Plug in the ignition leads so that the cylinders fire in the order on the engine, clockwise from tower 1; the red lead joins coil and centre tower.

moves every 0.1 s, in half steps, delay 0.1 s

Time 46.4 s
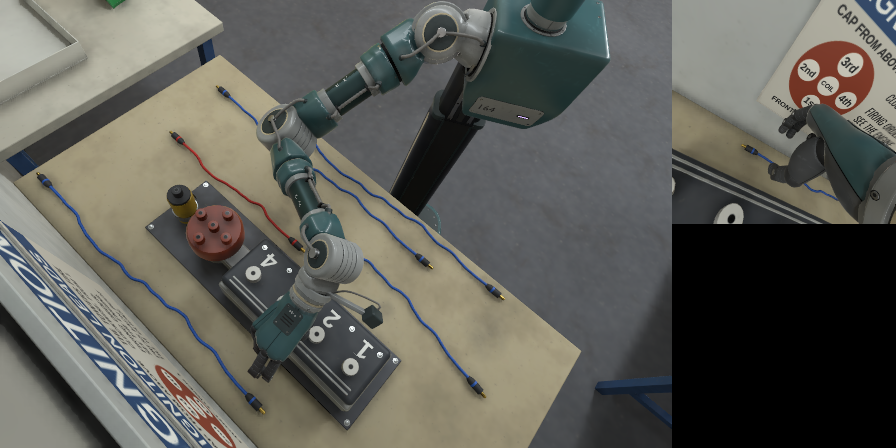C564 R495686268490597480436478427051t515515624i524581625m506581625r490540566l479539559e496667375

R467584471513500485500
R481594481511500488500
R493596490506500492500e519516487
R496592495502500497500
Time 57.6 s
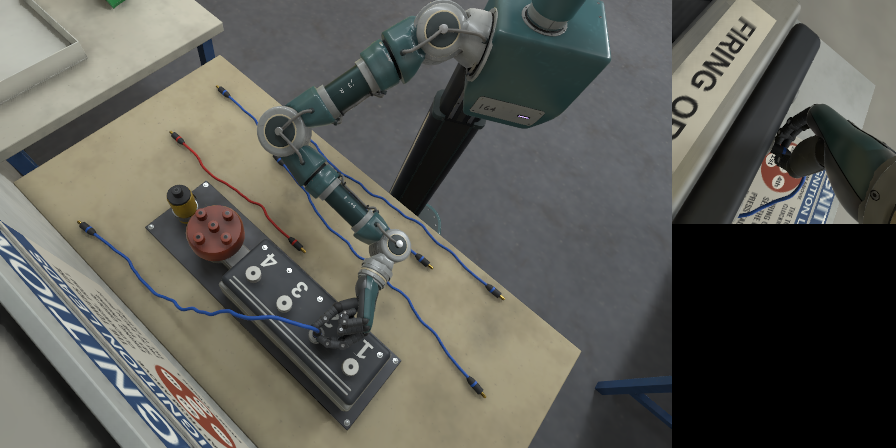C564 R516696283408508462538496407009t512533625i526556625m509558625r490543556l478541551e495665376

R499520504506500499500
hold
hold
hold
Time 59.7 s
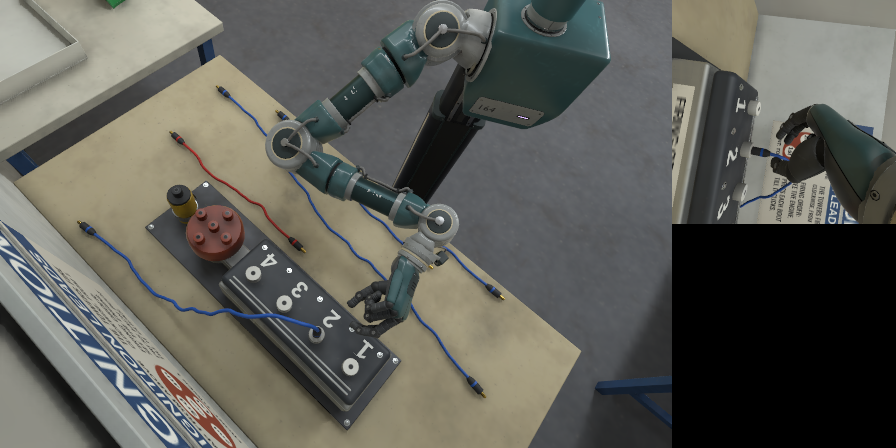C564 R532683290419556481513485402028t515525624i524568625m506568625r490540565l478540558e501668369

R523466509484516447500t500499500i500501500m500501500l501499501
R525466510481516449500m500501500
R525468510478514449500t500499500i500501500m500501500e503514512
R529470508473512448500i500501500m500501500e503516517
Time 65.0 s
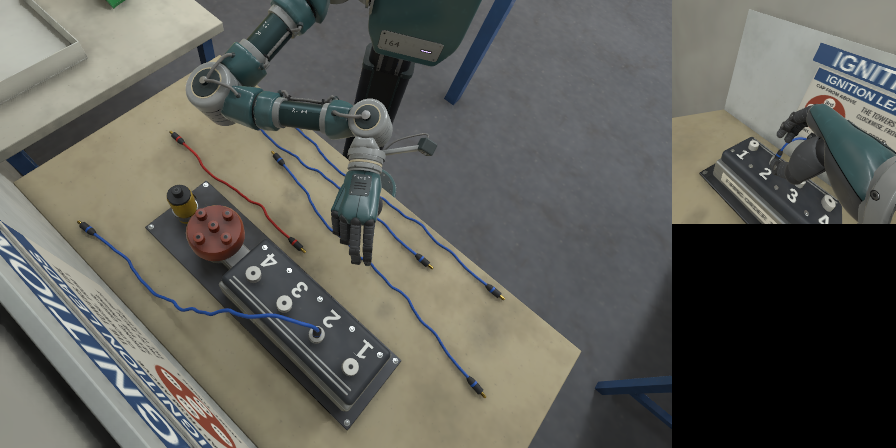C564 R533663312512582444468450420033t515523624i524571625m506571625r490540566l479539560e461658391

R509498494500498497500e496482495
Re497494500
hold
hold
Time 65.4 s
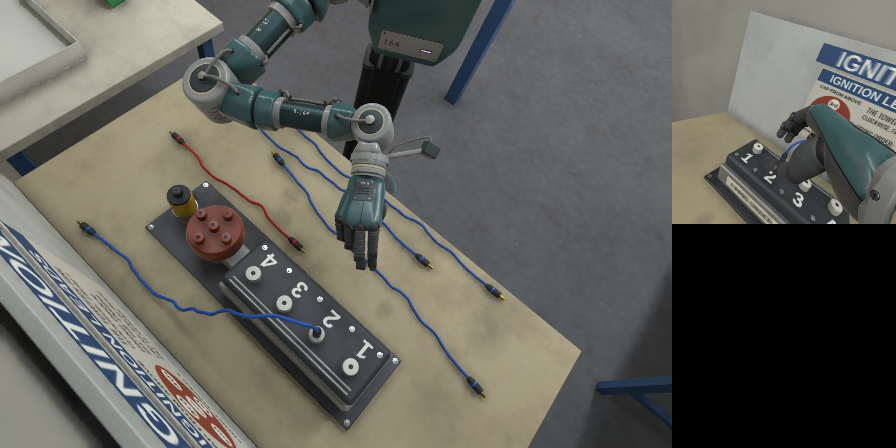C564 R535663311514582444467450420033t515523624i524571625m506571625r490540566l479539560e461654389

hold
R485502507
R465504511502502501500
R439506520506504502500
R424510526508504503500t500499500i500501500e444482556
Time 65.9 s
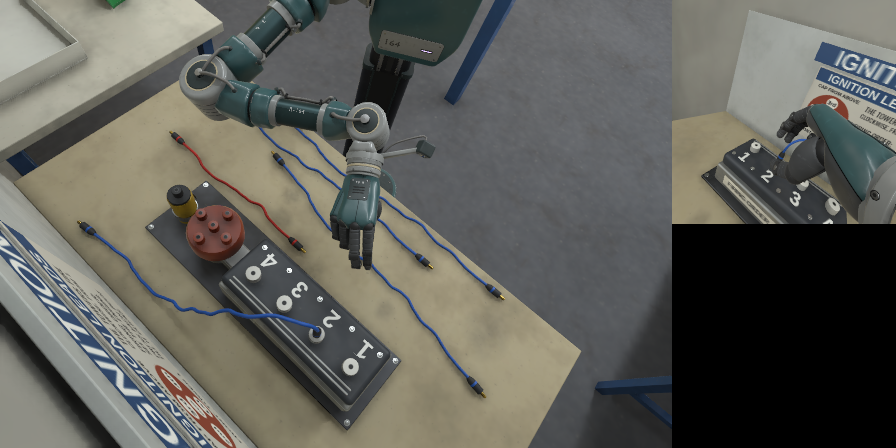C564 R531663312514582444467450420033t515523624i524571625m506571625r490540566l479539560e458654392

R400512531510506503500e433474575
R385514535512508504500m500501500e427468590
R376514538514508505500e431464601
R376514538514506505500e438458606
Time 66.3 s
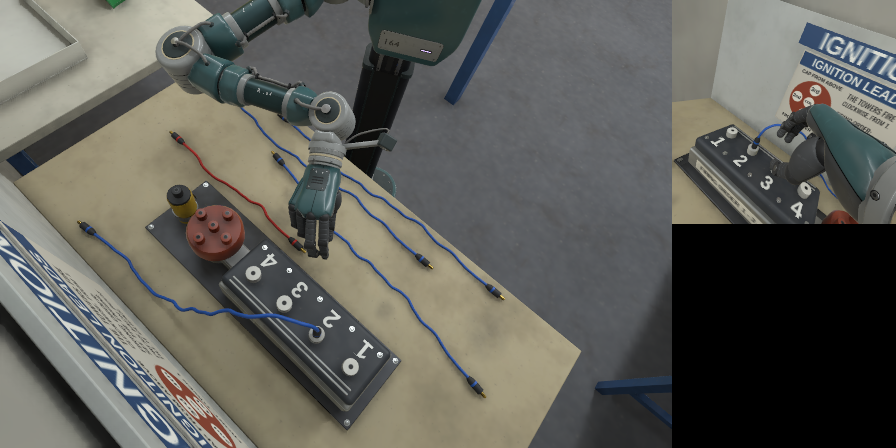C564 R511666318510586449465455418034t515522624i524572625m506571625r490540566l479539560e445649406

R376514538514506505500
R377516536514508505500
R377516536515508503500
R376516538515506503500t500499500i500501500
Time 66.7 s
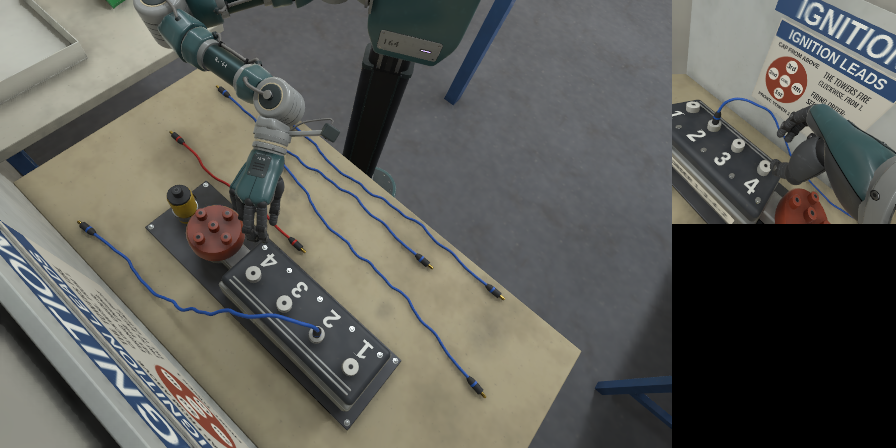C564 R485669325505590457462462416035t515522624i524572625m506572625r490540566l479539560e435641427

R376514538514506505500
R376514538514506505500m500501500
R376516538514506505500
R374516537514506505500t501499500
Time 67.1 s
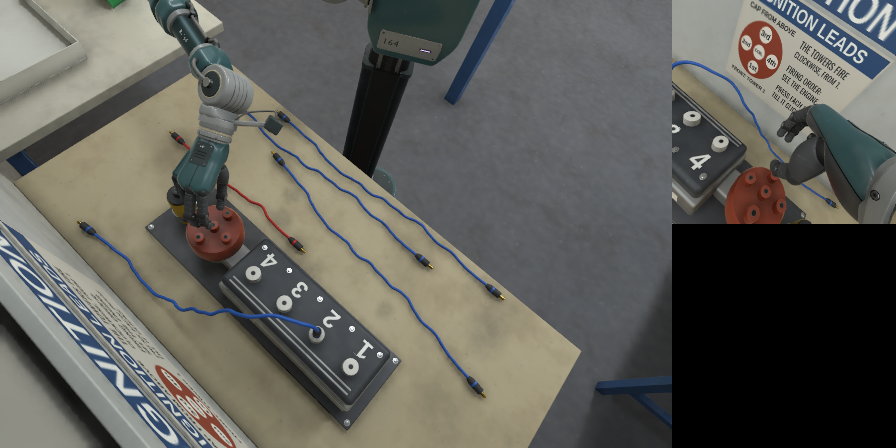C564 R459673333500594467459470414036t514522624i524573625m506572625r490540566l479539560e431633445

R376514538514506505500
R377514536515506503500
R377514536515506503500
R375516535514506505500
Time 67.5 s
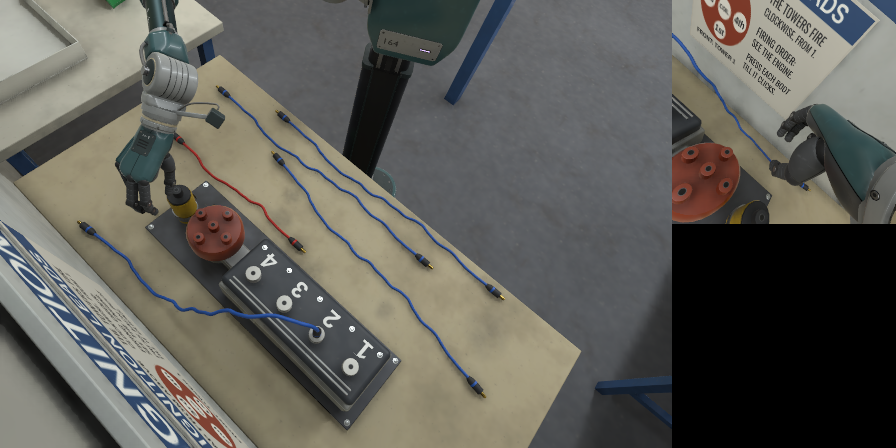C564 R433676341497597477456478413037t515521624i524573625m506573625r490540566l479539560e431627456

R374516537514504505500
R376518538514504505500t500499500i500501500m500501500
R380528536514504505500
R388546532514506505500i500501500
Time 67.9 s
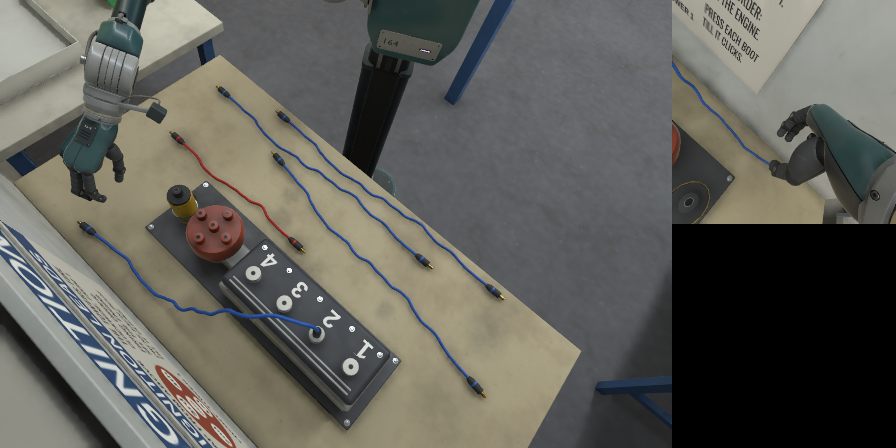C564 R406680349494599487454485412038t515521624i524573625m506573625r490540566l479539560e431626459

R407576522514504505500
R433600511512504504500e497530453
R462618502509502504500
R482614494506502505500
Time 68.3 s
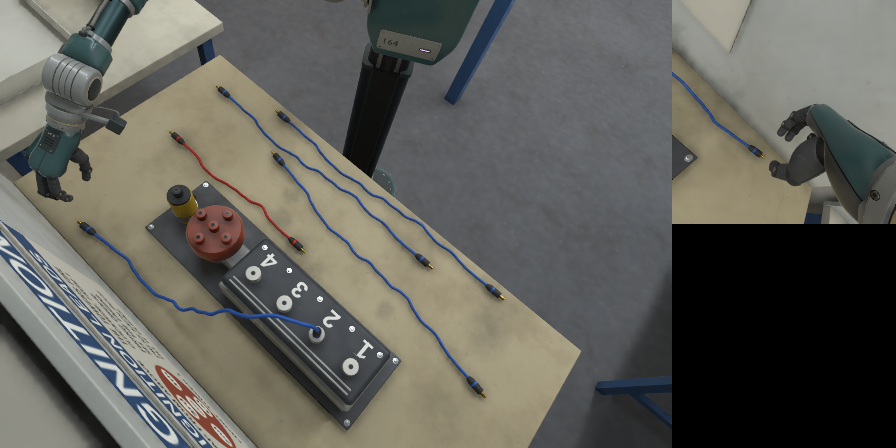C564 R386695354492600497452493413039t515520624i524574625m506574625r490540566l479539560e431630452

R496606495
R501584496
R501560498
R503540500
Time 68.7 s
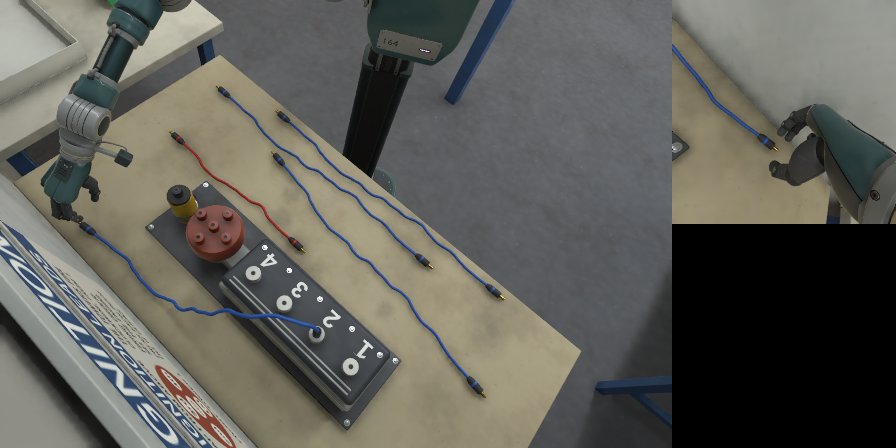C564 R383716353490599500451495413039t515520624i524574625m506574625r490540566l479539560e432638444

R503520500
hold
hold
hold
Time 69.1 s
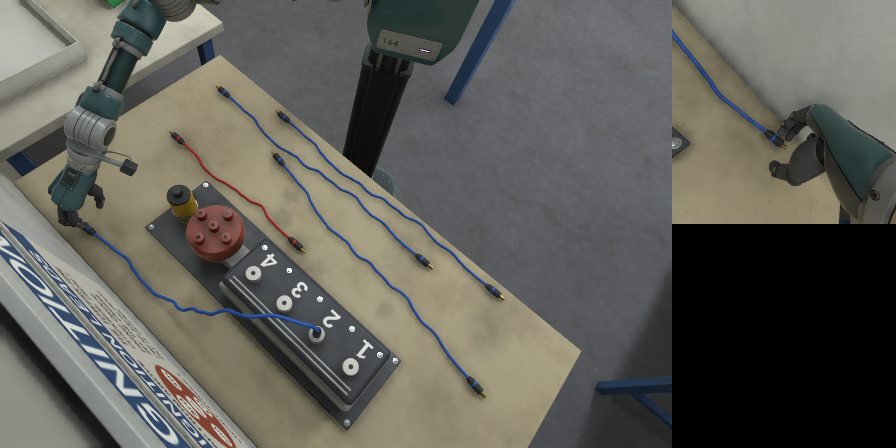C564 R382722352490599499451494413039t515520624i524574625m506574625r490540566l479539560e432641442

hold
hold
R506496502
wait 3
R502502494500504500500
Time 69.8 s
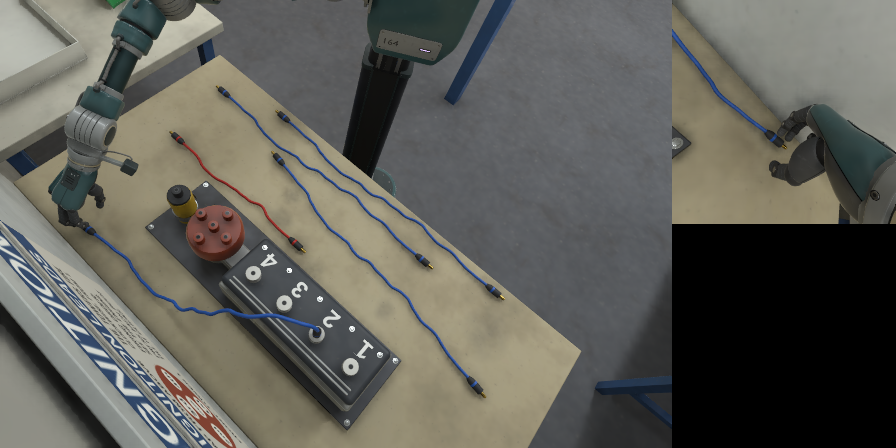C564 R383722352490599500451494413039t515520624i524574625m506574625r490540566l479539560e432641442

R501508488500506500500
R500512483500508500500
R500514480500510500500
R499518484500508500500
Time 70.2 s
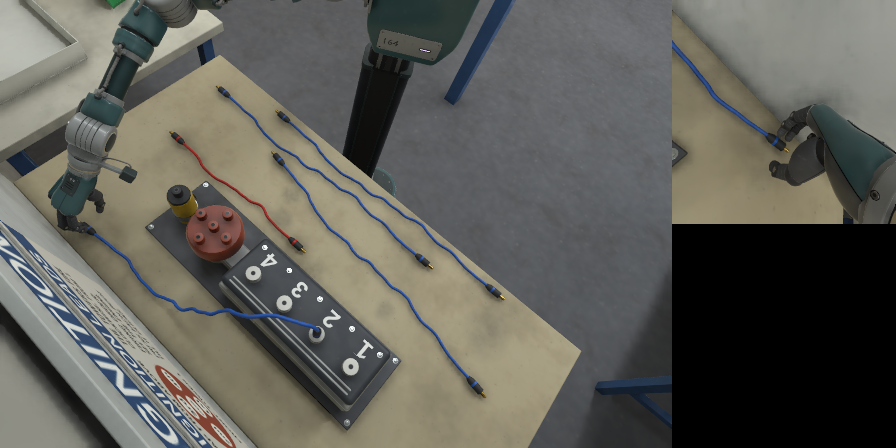C564 R382724350490599500447495415039t515520624i524574625m506574625r490540566l479539560e433642439

R501522491500506500500
R502522497
R503520500
R503516502
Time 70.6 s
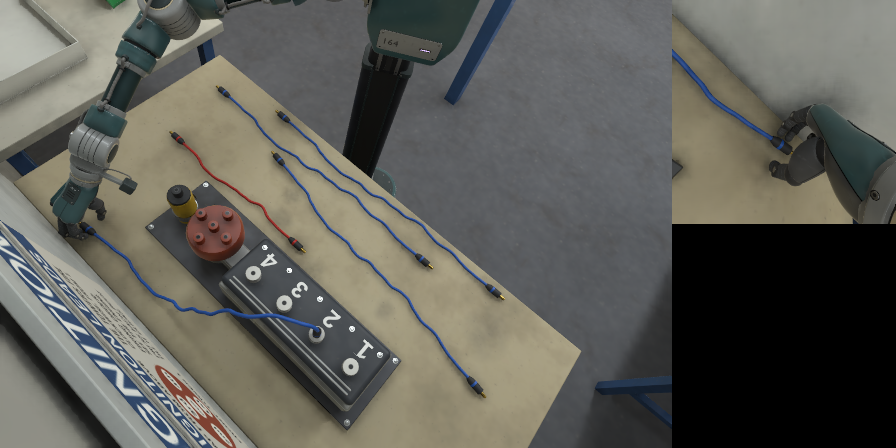C564 R381728348490600501444495417039t515520624i524574625m506574625r490540566l479539560e434646435

R505512504
hold
Rt500504501i500495500m500495500
hold
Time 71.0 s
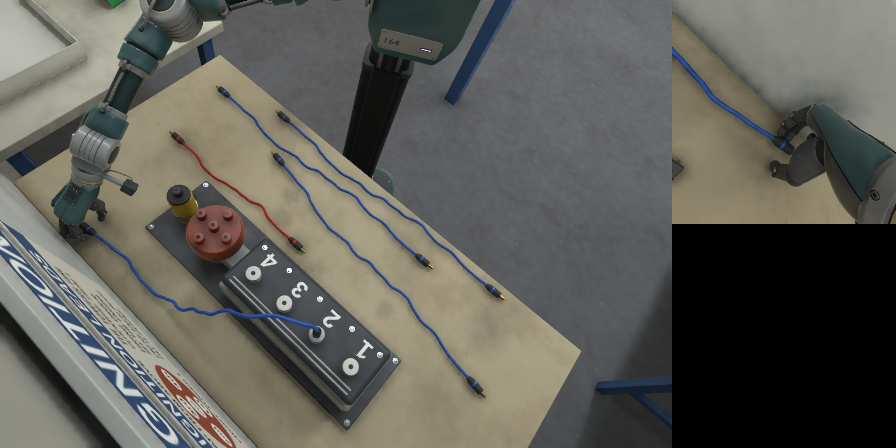C564 R382729348490600500444495417039t515520624i524574625m506574625r490540566l479539560e435647433

Ri500495500m500495500
Rt501505500i500495500m500495500
Rt501506500i500495500m500495500
Ri500495500m500495500
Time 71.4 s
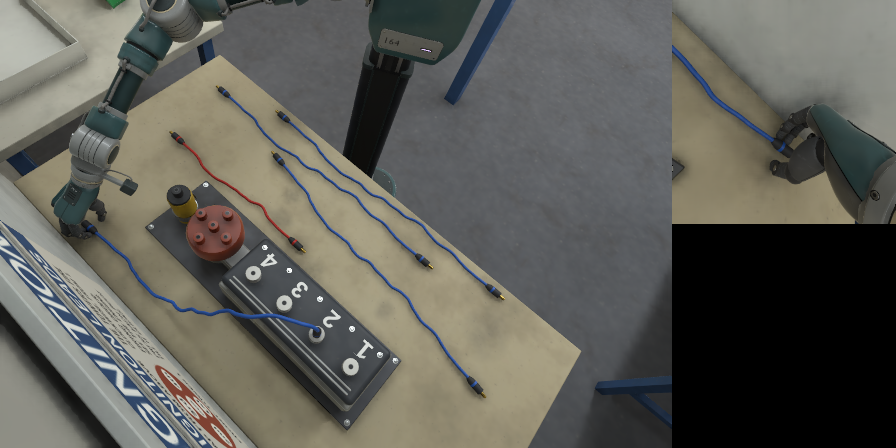C564 R382729348491600501444495417030t514521625i524567625m506567625r490540566l479539560e435647433

Rt501507500i500495500m500495500
Rt501508500i500495500m500495500
Rt501509499i500494500m500495500
Rt500510499i500494500m500495500
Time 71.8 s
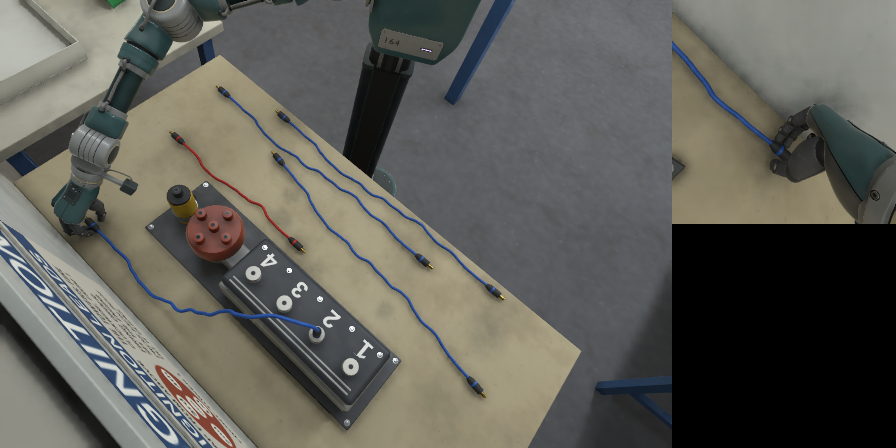C564 R382729348491600501444496417023t515523625i524561626m506560626r490540566l479539560e435647433

Rt500511499i500494500m500495500
R502514501i500494500m500494500
Rt501505499i500499499m500494499
Rt502511497i499496498m500498498l500500499
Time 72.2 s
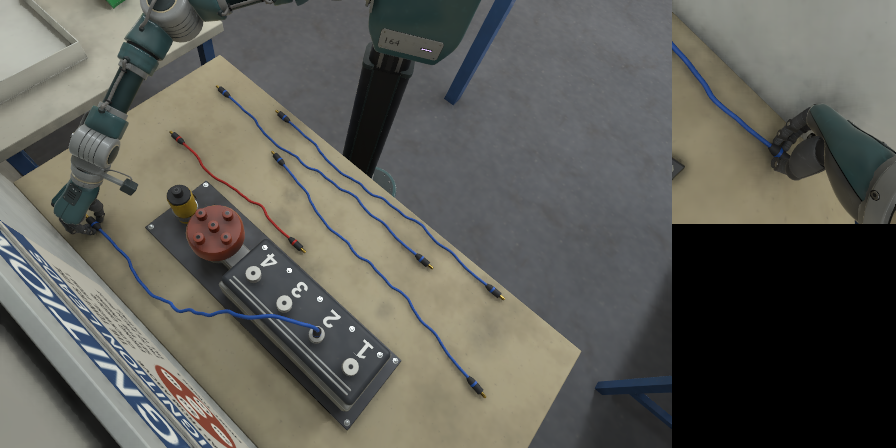C564 R382729348491600501444495417014t514526625i525555626m506554626r490540566l479539560e435647433

Rt503522494i497491496m499494496r500500498l500500498
Rt504532489i497487495m499490494r500500497l501500497
Rt504533488i497486494m499489494r500500497
Rm499488494r500500497l501501497
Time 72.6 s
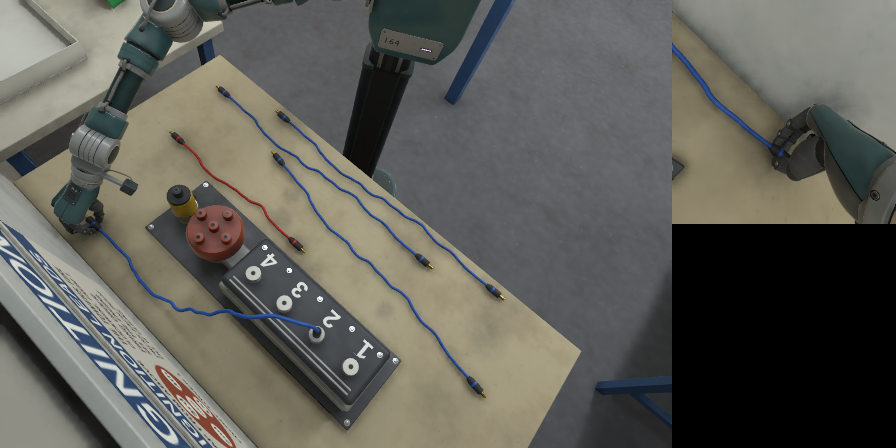C564 R382729348491600501444495417011t514528625i524554625m506554625r490540564l479539558e435647433

Ri496486494r500500497
Rm499488493r500500497l500500498
Rt505531488r500500497l500500498
hold
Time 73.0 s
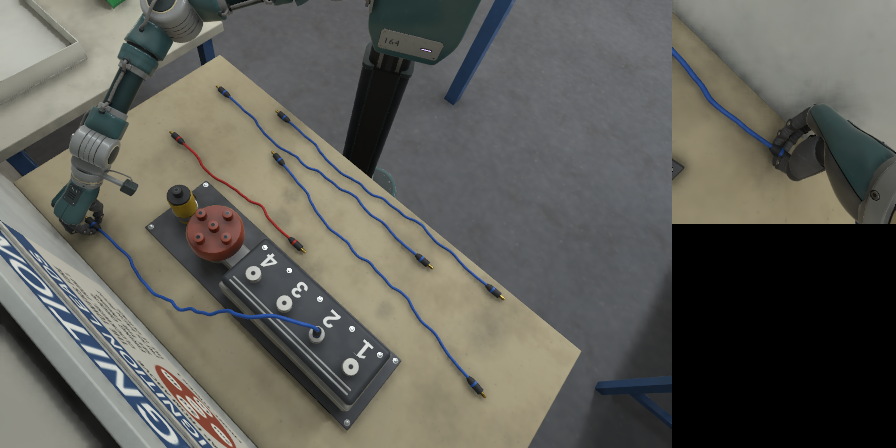C564 R382729348491600501444495417011t513529624i524555625m505554625r491540560l479539555e435647433

Rr500501497l500501498
hold
hold
R504494505i497485494r499501499l500501499
R505472506
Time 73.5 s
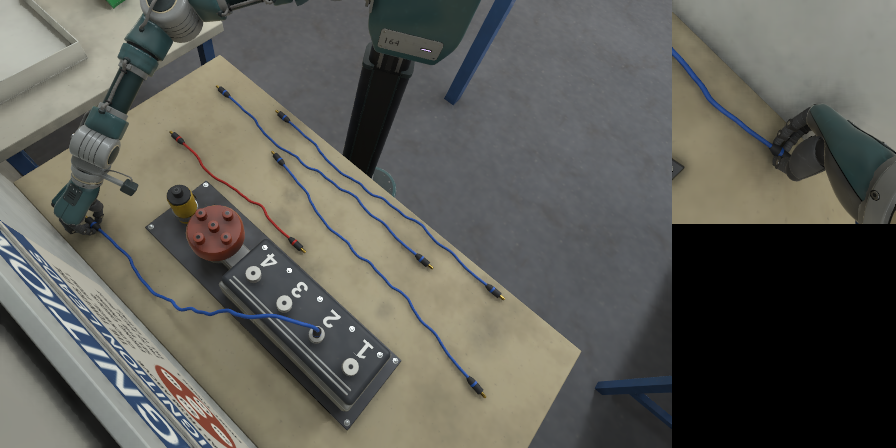C564 R382729348491600501444495417010t513529624i524555625m505554625r491541557l479540552e435647433

R505438506
R510408510497500500500m500487493r500501499l500501499e484452533
R511388513493502490500
R511382515485506477500
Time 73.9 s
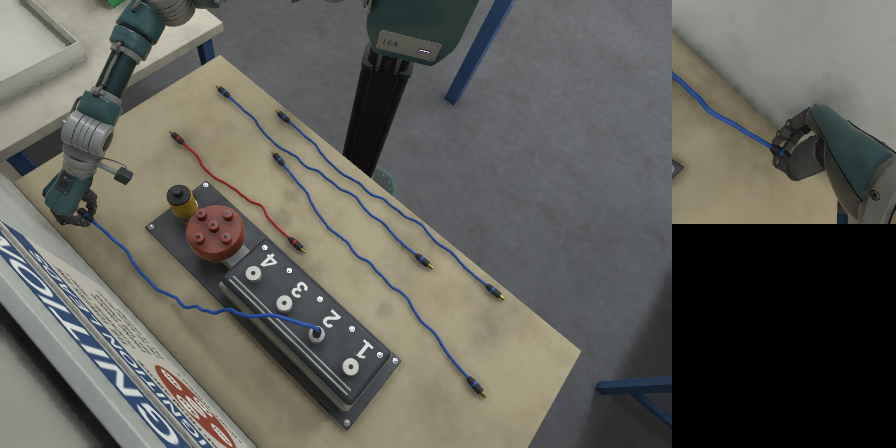C564 R382716349491600500444495417010t513529624i525554626m503554625r490542556l478542551e433641439

R512392514476510465500
R516408512471514459500
R525422510466516455500t505530489i495485493m503486493r500501500
R535428510463516456500
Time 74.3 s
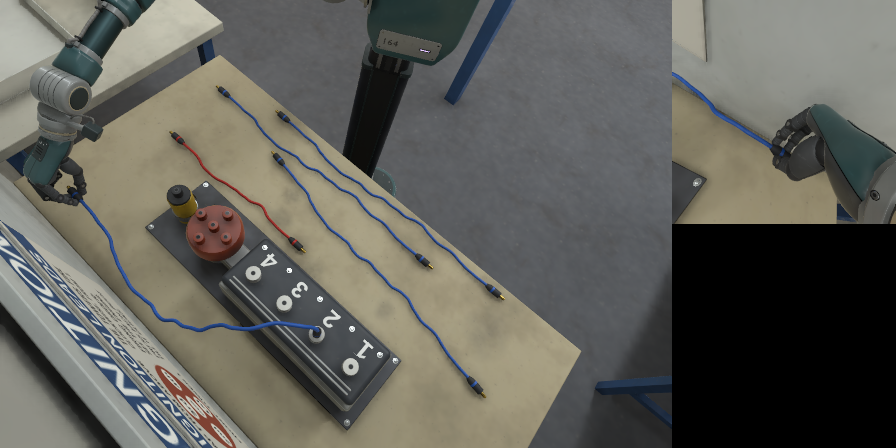C564 R385696351514597483436495423010t513529624i525554626m503554625r490542556l478542551e431632449

R547436510462518457500
R560442506462520460500m496488493
R571456505462524465500
R576466504462526467500
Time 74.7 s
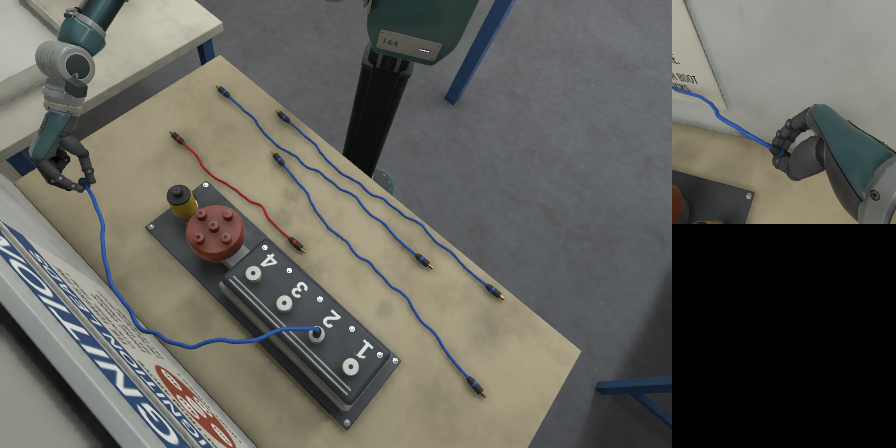C564 R396683351536582455425496434010t513529624i525554625m506555625r490543556l478542551e432626460

R560480502473520476500t506530489i495485493m500487493
R539490501483512485500
R526496499490508493500
R527496500492506494500
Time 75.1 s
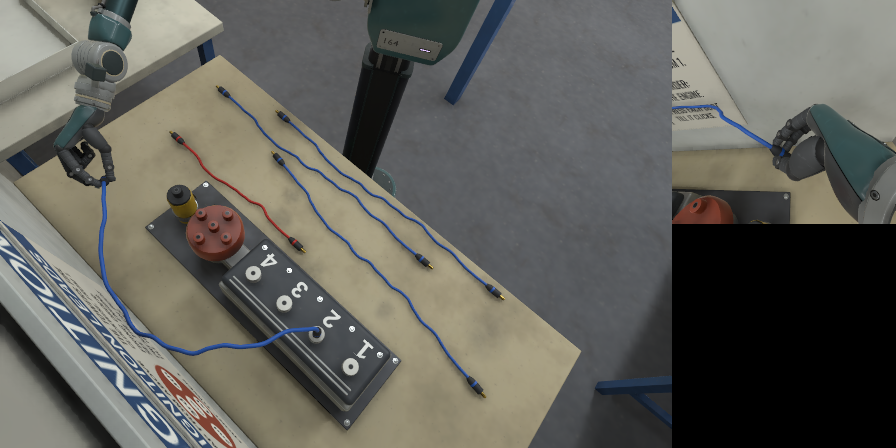C564 R406679351540566437417497444010t513529624i524554625m505554625r490543556l478542551e433620467

R530492500490506493500
R530490500490506493500e503470492
R528494498491508496500e500460483
R528498498492508494500e500466480
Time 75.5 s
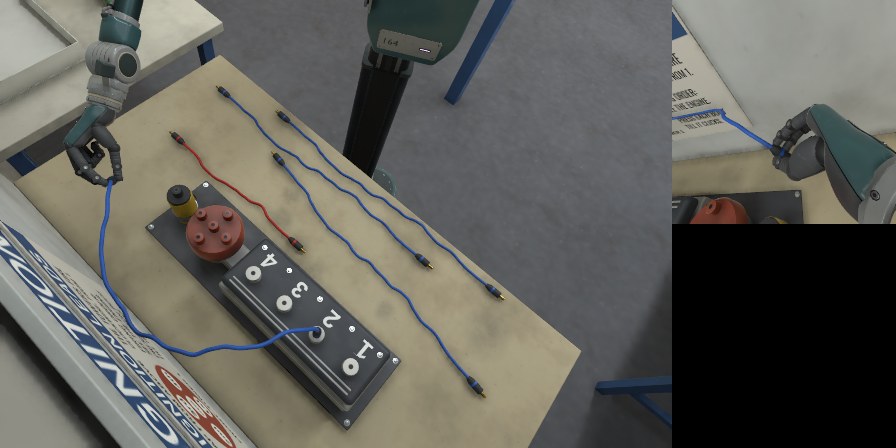C564 R410677351539561431414497448010t513529624i524554625m505554625r490543556l478542551e434616468

R531498498492510494500e501478486
R551490498483518490500e502472484
R576492498474528488500e500478476
R593490498468536486500e496506482
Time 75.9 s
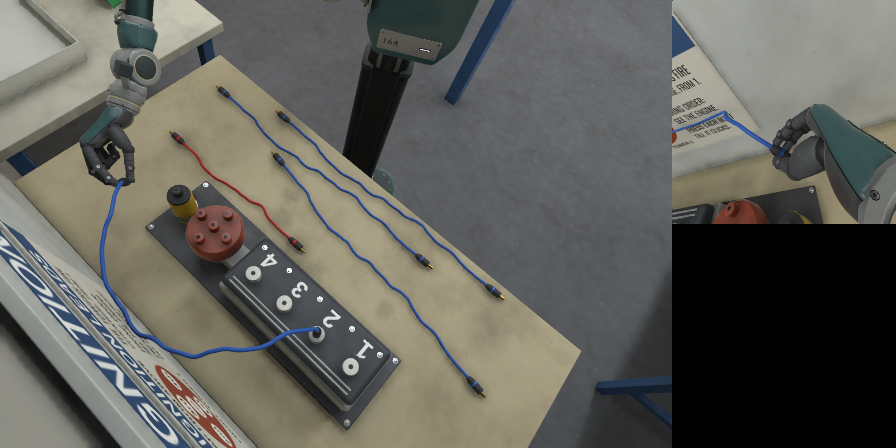C564 R417676350535551422409497458010t513529624i524554625m505554625r490543556l478542551e434607464

R598490497467544488500e488554489
R601490497467548491500e484604488
R602494495470550493500
R592506496471548496500
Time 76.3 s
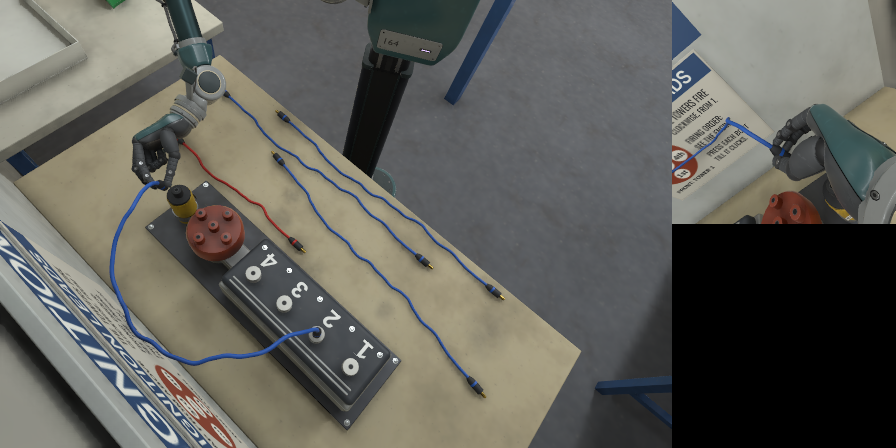C564 R436674348511530405401498488010t513529624i524554625m505554625r490543556l478542551e432615461

R581526495473548500500i495484492
R558548495477544501500e558706458
R535562496482536501500e561650460
R517560497486524502500i502483493m500490495
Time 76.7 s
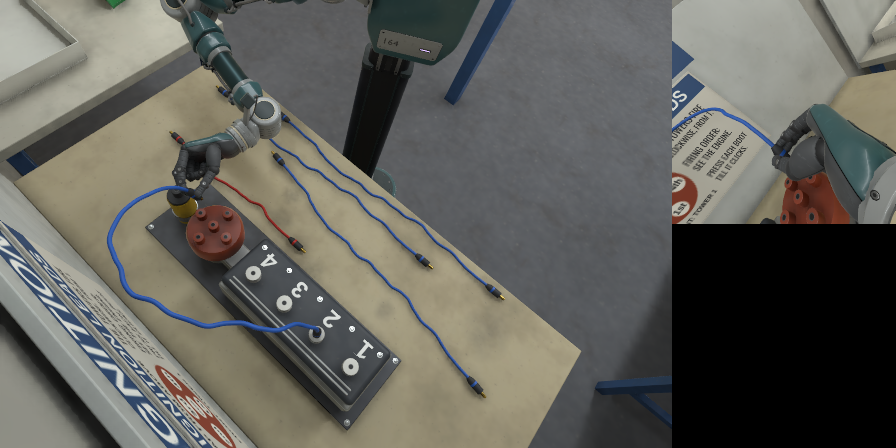C564 R449680348480515403402499520010t515529625i517556625m505553624r490543556l478542551e438658455

R507550500492514501500
R503532502t500530488
R502514501499502502500t501531488m501489494
hold
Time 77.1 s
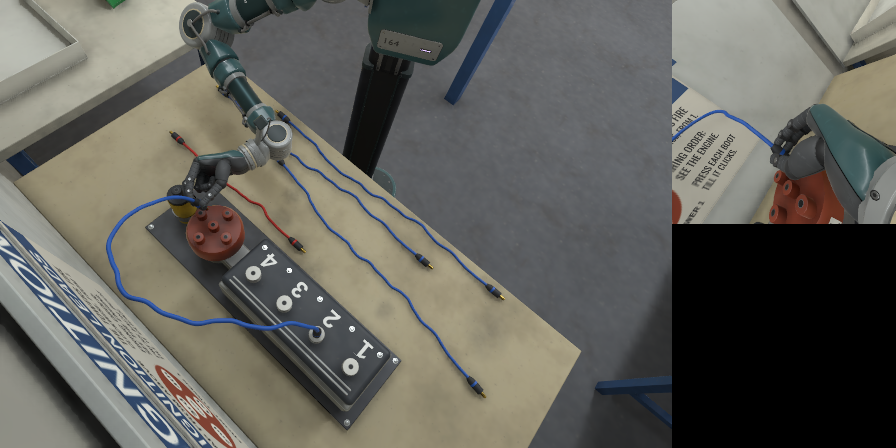C564 R450689348471510405404500529009t517530625i522555626m504553624r490543556l478542551e445672452

hold
hold
hold
hold
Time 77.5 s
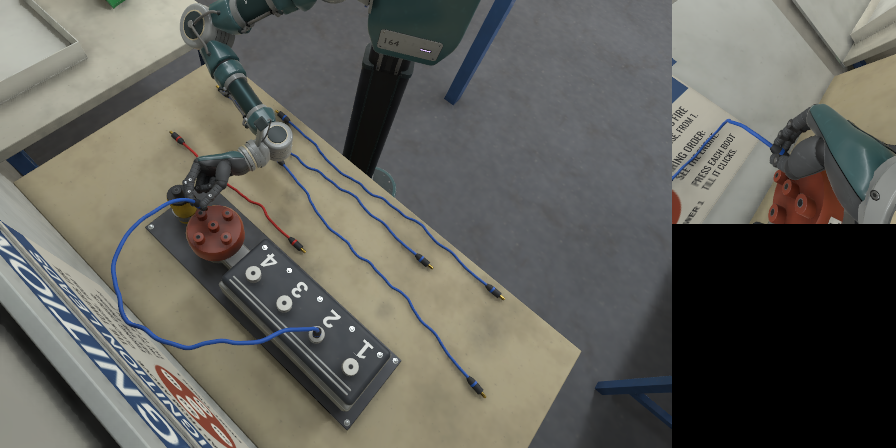C564 R450689347471510405404499529010t518529625i523555626m508553624r490543556l478542551e446673452

hold
hold
hold
hold
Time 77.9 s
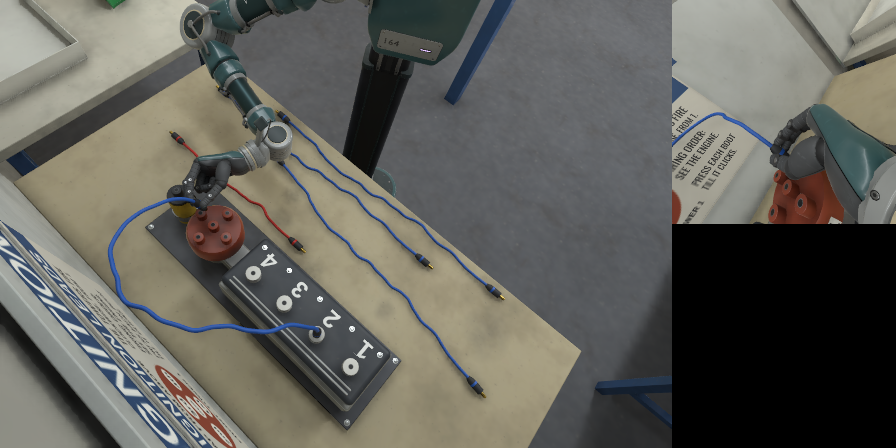C564 R450689347471510405404499529010t518529625i522555626m508553624r490543556l478542551e446673452

hold
hold
hold
hold
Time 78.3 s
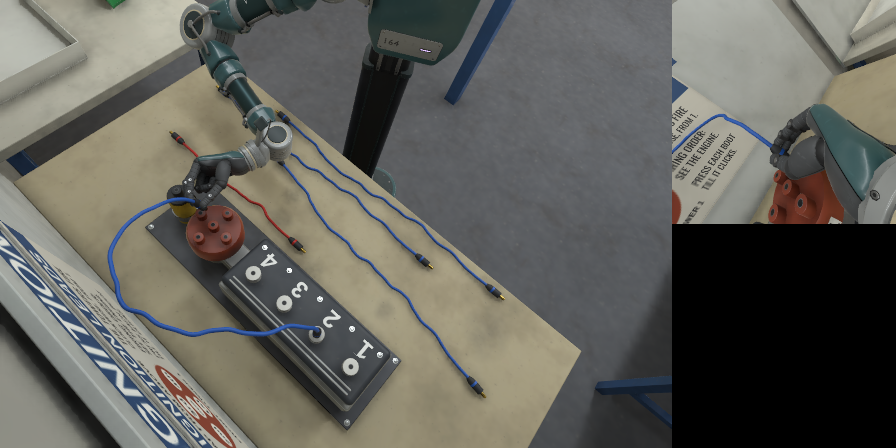C564 R450689347471510405404499529010t518529625i523555626m508553624r490543556l478542551e446673452

hold
hold
hold
hold
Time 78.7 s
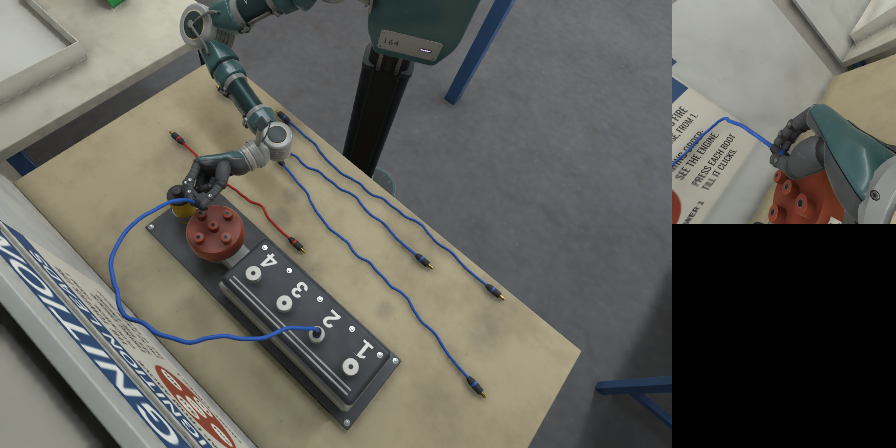C564 R450689347471510405404499529010t518529625i522555626m508553624r490543556l478542551e446673452

hold
hold
hold
hold
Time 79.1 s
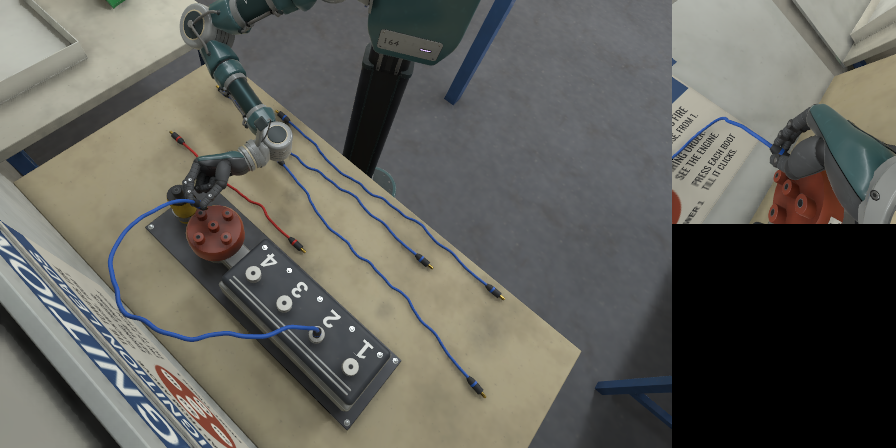C564 R450689347471510405404499529010t518529625i522555626m508553624r490543556l478542551e446673452

hold
hold
R502500501500500507500i498485494m497487493
R500500503499500514500t500524492i499490496m498491496
